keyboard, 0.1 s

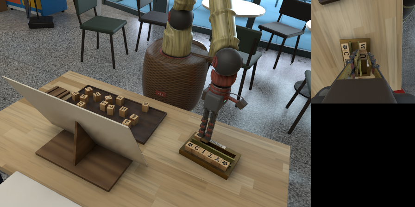R 231 591 662, -1 100 1, 58 0 81, 25. Base. Camera 668, 4 59 81, 100 -7 0

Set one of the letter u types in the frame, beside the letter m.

> f4 x25
